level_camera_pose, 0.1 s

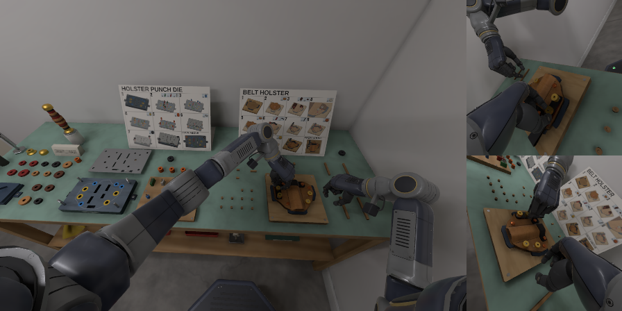R 352 570 301, -1 100 0, -57 0 82, 12, tips 15 28 124, 15 65 125, 7 43 74, -10 40 66, -22 39 59. L 177 589 368, 1 100 0, -84 1 54, 2, tips 15 -36 124, 16 -61 125, 7 -44 63, -10 -41 57, -22 -41 52. Base. Head 3 48. Camera 640, 0 75 67, 100 0 0
R588642325499600500443500582012t500500500i500500500m500500500r500500500l500500500 L544647342501600500416501554002t500500500i500500500m500500500r500500500l500500500 B500500500 E500500

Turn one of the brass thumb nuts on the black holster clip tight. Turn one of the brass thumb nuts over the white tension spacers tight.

R588642325499600500443500582011r500500499l501500500 L544647341500600500416500554000t499493498i501508498m500500499r499498499l500499499 E501500
